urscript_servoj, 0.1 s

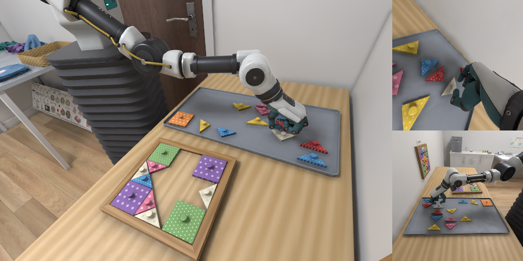R joints 48 8 45 2 -54 5, 678 -323 34, 0 0 -100, 99 -16 0, 10, tips 17 29 107, 18 65 108, 6 43 74, -10 40 66, -21 39 59. Torso joints 335. Base. Camera 509 -783 440, -17 74 -65, 99 13 -11
servoj([0.8302, 0.1330, 0.7917, 0.0340, -0.9379, 0.0886])
rq_move(228)
set_thumb([0.017, 0.029, 0.107])
set_index([0.018, 0.065, 0.108])
set_middle([0.006, 0.043, 0.074])
set_ring([-0.010, 0.040, 0.066])
set_little([-0.021, 0.039, 0.059])
set_torso([0.335])
set_base([0.000, 0.000, 0.0000])

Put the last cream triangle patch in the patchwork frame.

servoj([0.8318, 0.1326, 0.7751, 0.0341, -0.9229, 0.0886])
rq_move(229)
set_thumb([0.017, 0.028, 0.107])
set_index([0.018, 0.064, 0.108])
set_base([0.000, 0.000, -0.0004])
